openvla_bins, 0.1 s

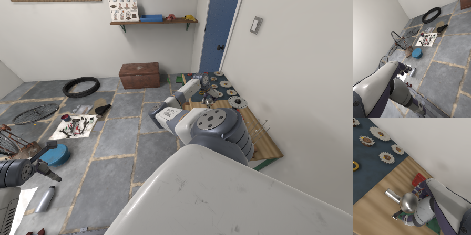R 234 -113 844, -1 66 75, 98 -13 13, 42, tips 15 8 124, 14 86 126, 6 44 66, -10 41 58, -22 41 52. L -526 227 491, 0 66 75, 88 36 -32, 96, tips 15 12 123, 21 -106 124, 4 -106 125, -13 -107 122, -28 -104 102. Base. Head -61 49. Camera 662, 0 -66 -75

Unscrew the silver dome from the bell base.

128 128 128 129 156 159 113 128 128 128 128 128 128 128 128 130 127 128 131 129 127 129 128 128 128 128 128 128 255 128 128 128 128 128 128 128 128 128 128 128 128 128 128 128 128 128 128 128 128
